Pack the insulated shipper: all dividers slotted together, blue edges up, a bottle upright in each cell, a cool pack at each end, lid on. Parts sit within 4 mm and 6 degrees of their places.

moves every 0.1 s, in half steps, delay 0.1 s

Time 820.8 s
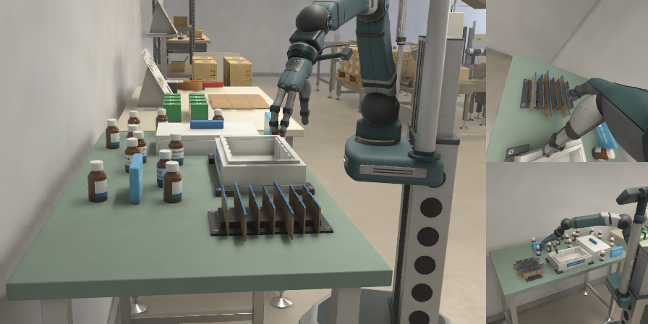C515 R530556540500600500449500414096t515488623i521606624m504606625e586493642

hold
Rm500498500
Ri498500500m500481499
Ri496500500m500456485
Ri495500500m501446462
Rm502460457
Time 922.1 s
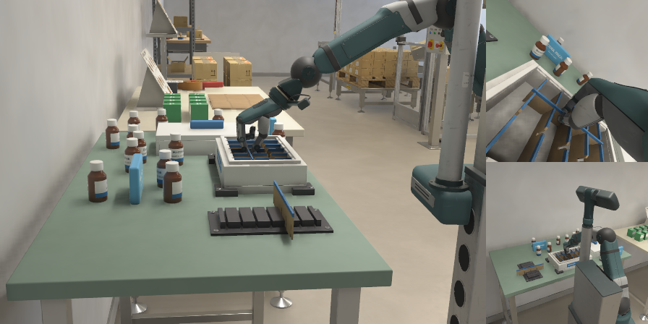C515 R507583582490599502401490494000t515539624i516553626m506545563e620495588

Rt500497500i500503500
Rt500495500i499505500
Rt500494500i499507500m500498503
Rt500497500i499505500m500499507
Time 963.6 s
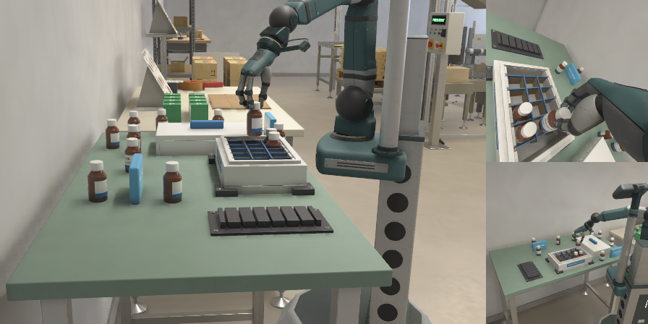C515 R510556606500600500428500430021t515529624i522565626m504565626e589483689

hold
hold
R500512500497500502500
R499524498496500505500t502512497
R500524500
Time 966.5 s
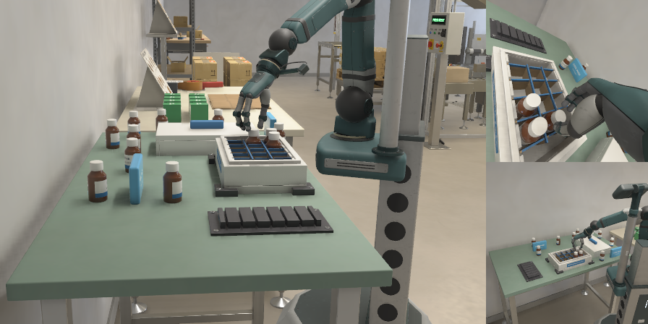C515 R509569605498600498428498431035t515522624i522572626m504572625e586483686

R391498480502512499500
R391500483500512500500
R390502486500512500500
R389504484500510500500
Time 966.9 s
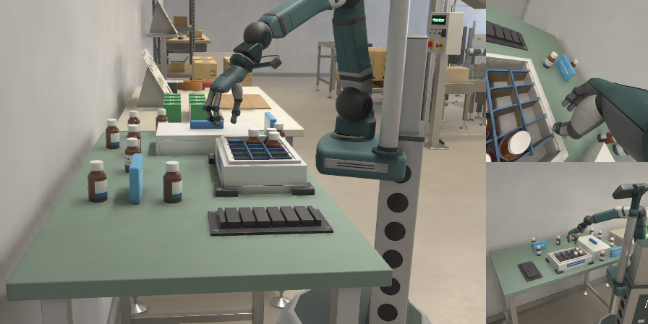C515 R488566601499600499422499437037t515521624i522573626m504573625e573486676

R389504484500510500500
R389502484499510503500
R389504484499508503500
R389506484500508500500
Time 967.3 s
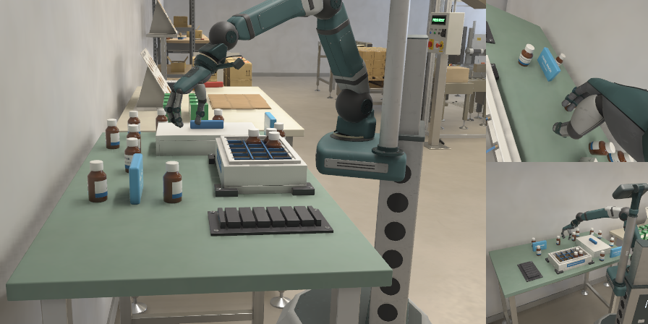C515 R465567597500600499418500443037t515521624i522573626m504573625e557493666

R391506483500508500500
R395508485499506503500
R413512488499504503500
R437514491498504501500
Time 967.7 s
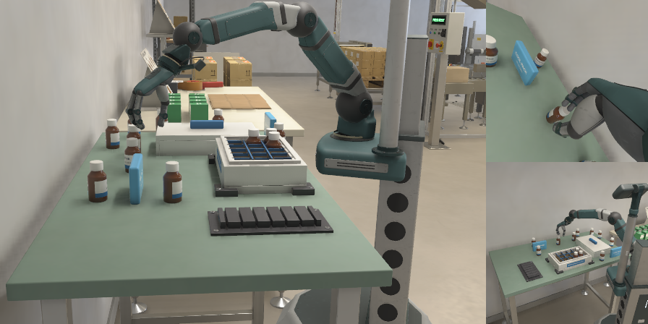C515 R442568593501600500415501448037t515521624i522573626m504573625e539506658

R465508497
hold
hold
hold
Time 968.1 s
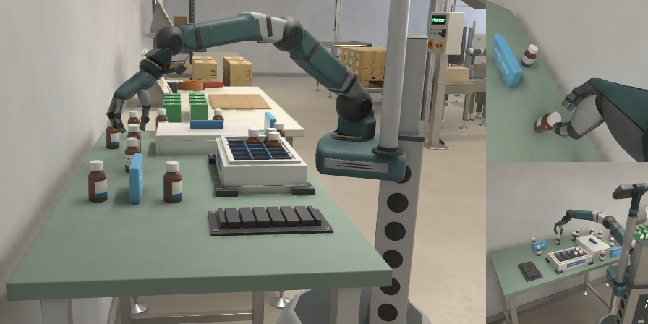C515 R433570592500600500414500449037t515521624i522573626m504573625e532514655

hold
hold
R499514498
R501530497
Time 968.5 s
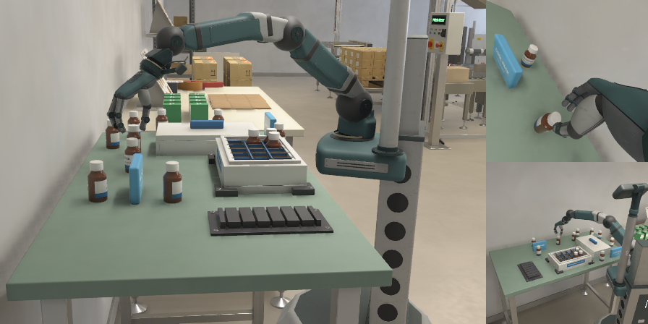C515 R433571592500600500414500449037t515521624i522573626m504573625e532514655

R501536497
R500532500t500506500i499494500m500495500
R500522500
R501514502t500505500i500494500m500495500
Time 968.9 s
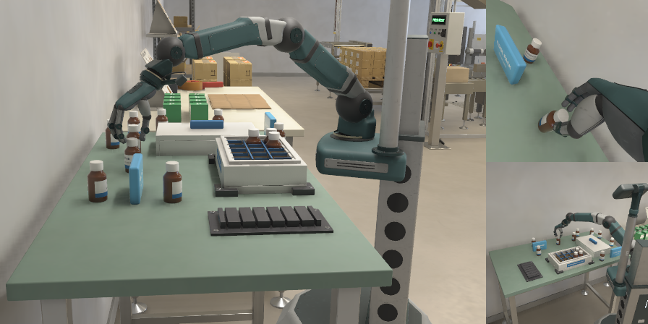C515 R433577592500600500414500449032t515524624i521570626m504570626e532515655

Rt500504500i500494500m500495500
Rt500504500i500494500m500495500
Rt500499500i500499500m500494500
Rt500502499i500497499m500499499
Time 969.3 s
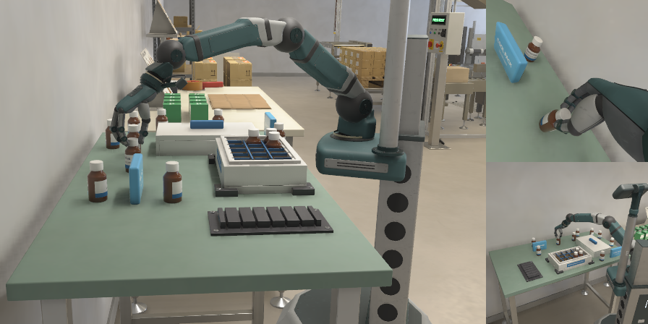C515 R433578592500600500414500449023t515526625i521564626m504564626e532515655

R500500500t501508498i500495498m500499499
Rt501511497i500494498
R500496500t501510498m500498499
R500474500
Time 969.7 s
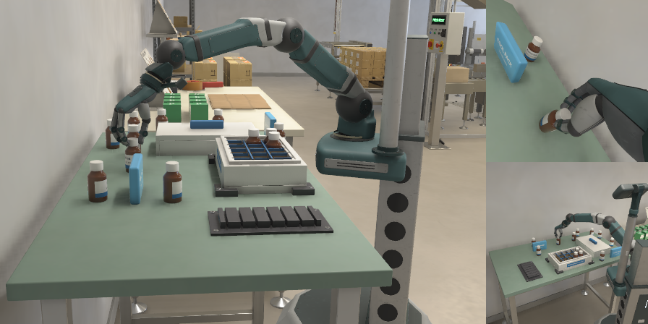C515 R433579592500600500414500449021t515528624i521564625m504565625e532515655

R506450501500498500500i499493498m500497499
R523428502t501509498
R542420501500496500500
R566426502500494500500t501510498
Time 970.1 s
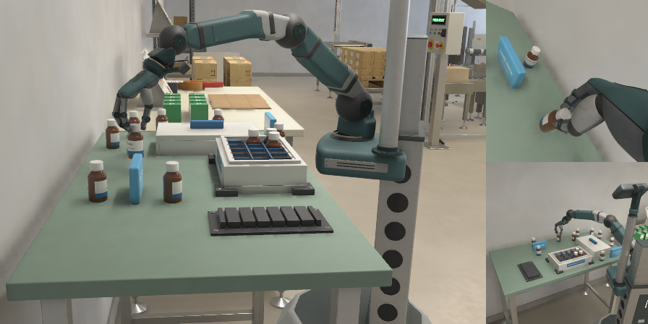C515 R437567592500600500414500448021t515528624i521564625m504565625e534512656

R586446503500492500500t501511497i500492498
R598466503500492500500t501512497m500496499
R604480501501490497500
R605490500501490497500
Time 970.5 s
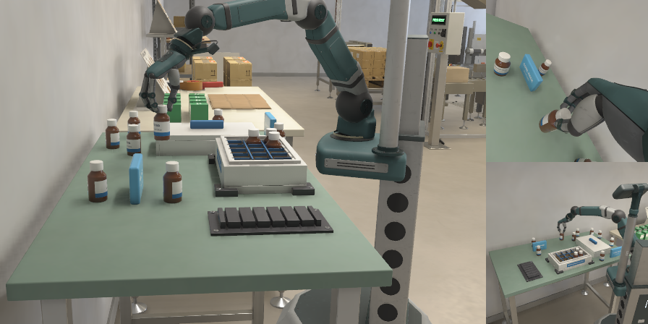C515 R455557593499600499417499444021t515528624i521563626m504564625e548499661

R605496500502490499500
R606500502502488499500
R606500502502488499500
R607500499501488497500
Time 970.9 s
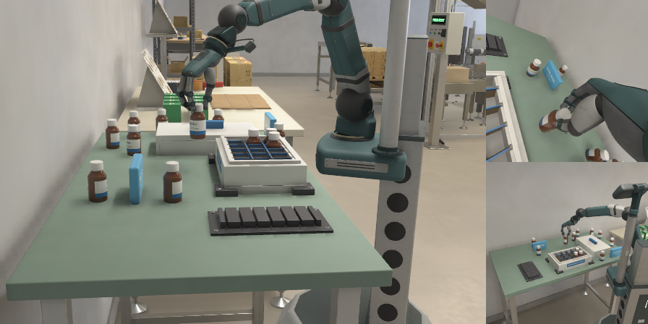C515 R477556593499600500423499437021t515528624i521563626m504564625e564490668

R609500498501486497500
R609500498500484500500
R604498499500484500500
R588498500501488497500
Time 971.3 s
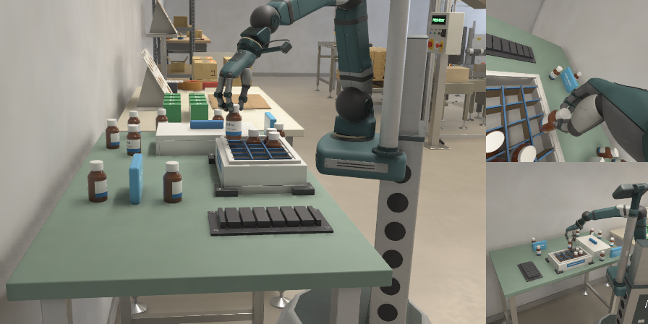C515 R500556594499600499430499429021t515528624i521563626m504564625e577485677

R565500498501490497500
R537502498
hold
hold
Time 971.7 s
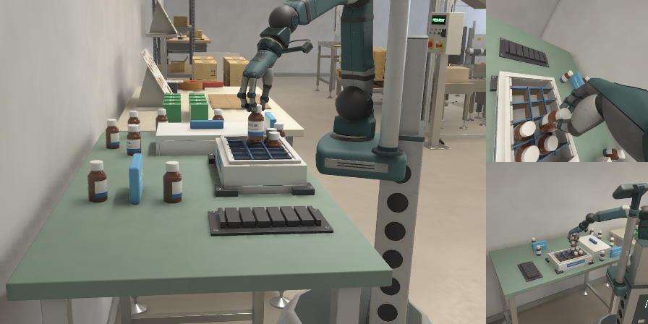C515 R511556594500600500434499425021t515528624i521563626m504564625e584484683

hold
R502498499
hold
hold
R501512497499498503500
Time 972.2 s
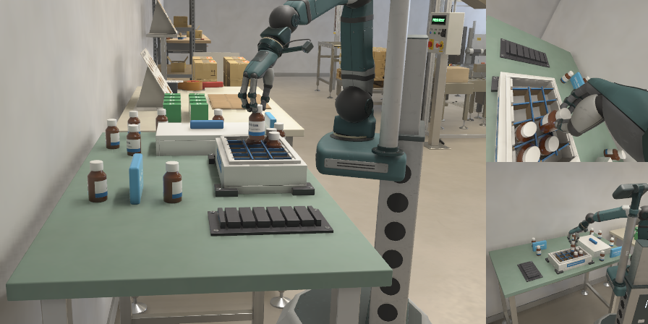C515 R512556594500600500434500425021t515528624i521563626m504564625e584484683

R501524497498496504500
R500526500
R501520502
R500516500500500500500
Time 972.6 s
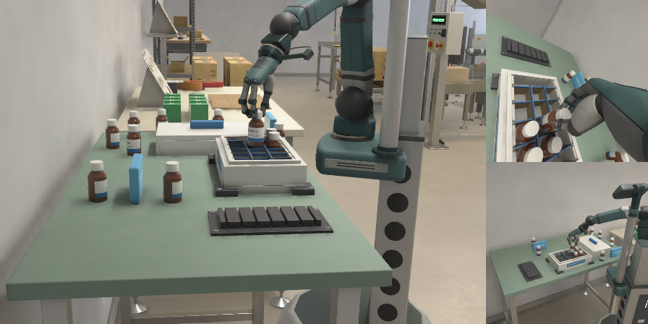C515 R512561593498600499435498424021t515528624i521563626m504564625e584484682

R500518500
R500530500
R500540500
R501544502
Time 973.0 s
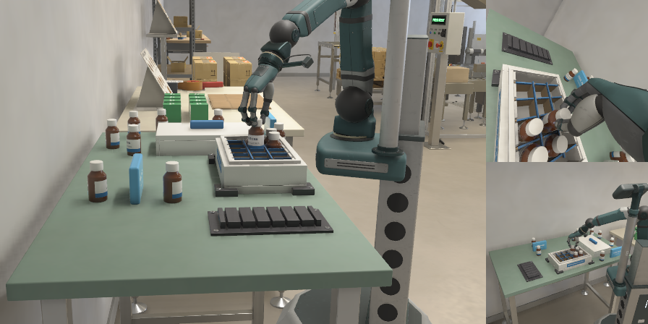C515 R512566593498600499435498424021t515528624i521563626m504564625e583484681

R501538502
R498526501
R498514501t501509498i499494498m501497498
Rt500503499i500498499m500499499
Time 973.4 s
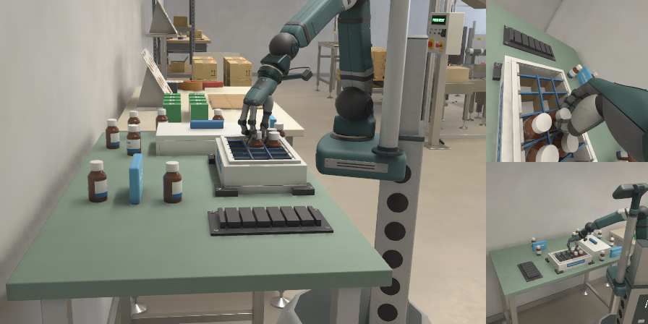C515 R511573593498600499435498424021t515528624i521563626m504564625e581484679

Rt500499500i500501500m500501500
R500500500t500497500i500503500m500503500
Rt500496500i500505500m500505500
hold
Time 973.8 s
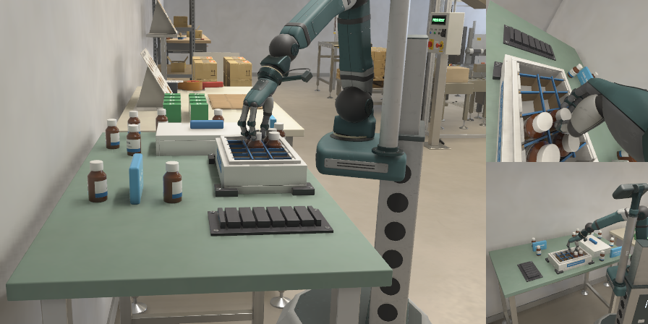C515 R511574593498600499435498424026t515526624i521566625m504567625e581484679

Rt500499500i500504500
Ri500502500
hold
hold
R498474501t500497500i500503500m500503500
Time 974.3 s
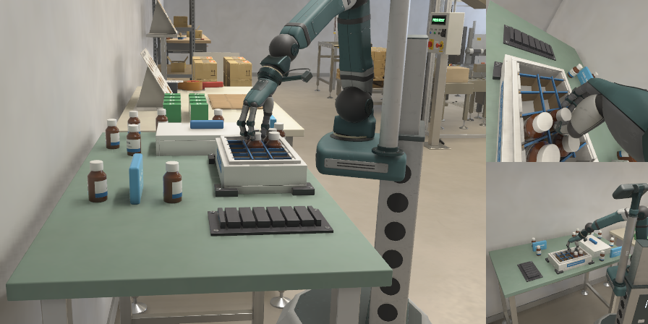C515 R511574593498600499435498424031t515524624i521570625m504570625e581484679

R489452505500502500500
R459460522500510500500i500502500
R424482538500520500500
R407496544502522499500
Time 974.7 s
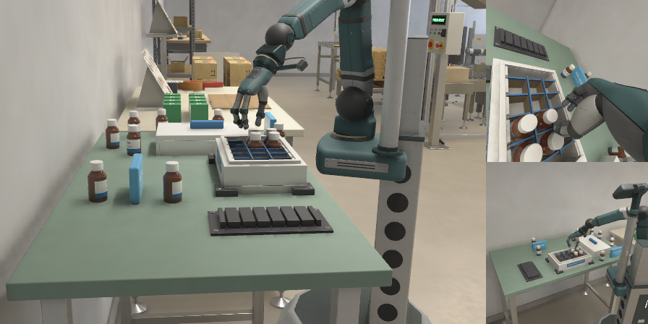C515 R506566596498600499431498427037t515521624i521573625m504573625e581484680

R404498546502522499500
R401500550500522500500
R403502552500522500500
R403502552500520500500
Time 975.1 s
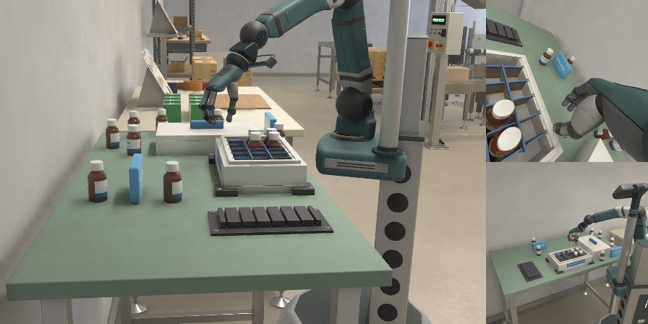C515 R486566606499600500420499440037t515521624i521573625m504573625e575485677

R400502551501520502500
R400502551501518502500
R403502552501518502500
R403502552500518500500
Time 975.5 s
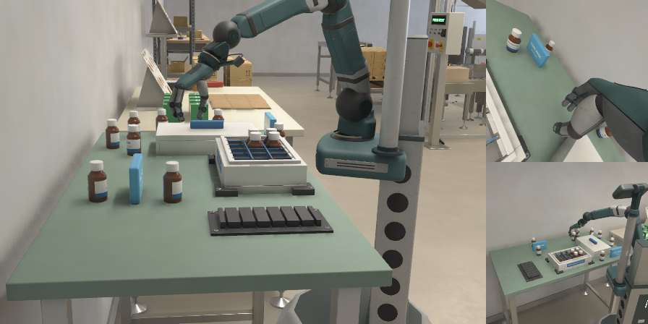C515 R465566615500600500413500451037t515521624i521573625m504573625e564488674

R403504552500516500500
R404504551499514503500
R404504551499514503500
R404506551500514500500
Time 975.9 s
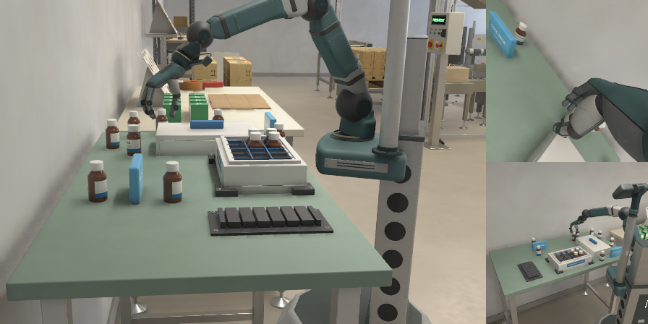C515 R445567626500600500407500462037t515521624i521573625m504573625e552493673

R408508549500514500500
R424512540499510503500
R446512531499506503500
R472508516
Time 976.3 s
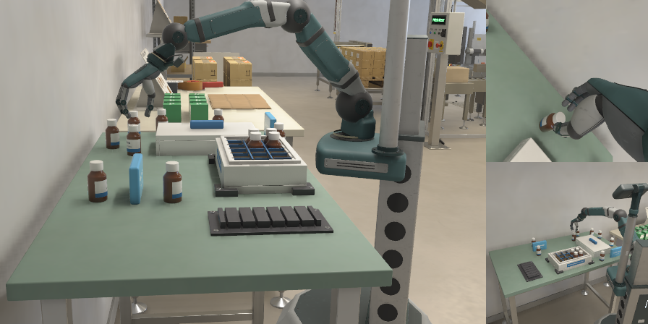C515 R427569634500600500404500471037t515521624i521573625m504573625e538502672

R490504507500502500500
hold
hold
hold
R500514500
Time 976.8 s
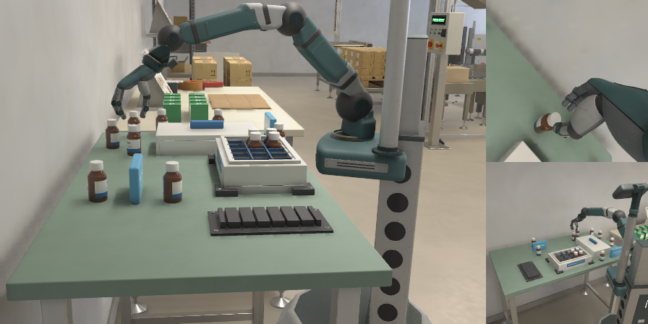C515 R425570636500600500404500472037t515521624i521573625m504573625e535504673

R500530500
R500538500
R500532500t501505500i500495500m500495500
R501522502
